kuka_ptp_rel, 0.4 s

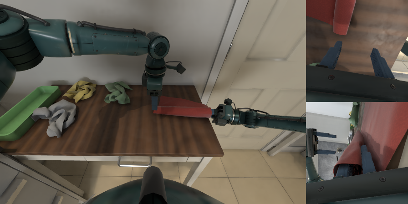R joints 82 59 -123 83 27 57 111, 494 -206 878, 28 96 -6, 34 -15 -93, 18. L joints 110 9 -107 82 111 -79 -27, 472 -9 961, 1 0 -100, -100 8 -1, 60. Torso joints 343. Base. Head 0 42. Camera 113 0 1277, 74 0 -67, 0 -100 0

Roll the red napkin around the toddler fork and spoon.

R: PTP_REL {A1 0.44, A2 -0.01, A3 -0.56, A4 0.06, A5 0.59, A6 -0.10, A7 3.18}
R: GRIP(12.0)
L: GRIP(60.6)
